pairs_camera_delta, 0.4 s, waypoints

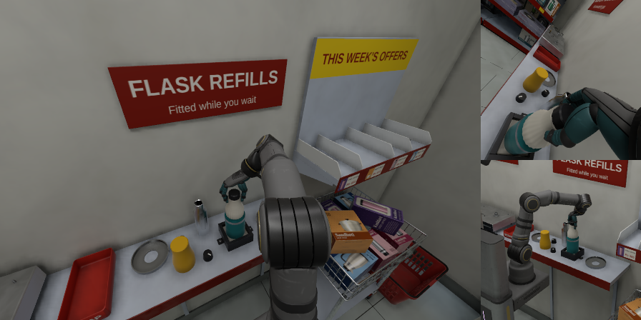R -20 131 632, 1 84 54, -100 1 0, 35, tips 13 15 104, 18 63 105, 3 61 105. Base. Camera 653, 0 -84 -54

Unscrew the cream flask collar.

rotation rx=+0.1 ry=-21.9 rz=-13.4 grip=-14 thumb thumb_x=+1 thumb_y=+25 thumb_z=-7 index index_x=-1 index_y=-17 index_z=-4 middle middle_x=+1 middle_y=-9 middle_z=-3 | base forward=+0 left=+0 turn_left=+0.0
